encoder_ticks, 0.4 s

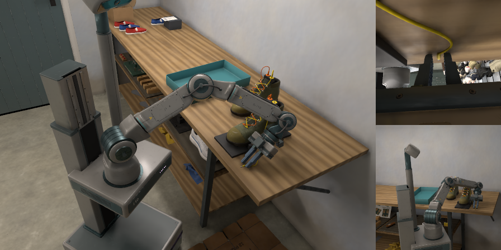R joints -58 59 -49 68 11 103 -46, 508 228 16, -38 -60 -71, 85 -52 -1, 17. Torso joints 376. Base. Camera 645 -578 820, -35 70 -62, 88 48 4
1388,2715,1496,2819,2170,3218,1522,17,376,0,0,2048

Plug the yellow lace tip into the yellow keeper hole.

1389,2717,1498,2821,2170,3214,1521,0,375,0,0,2048
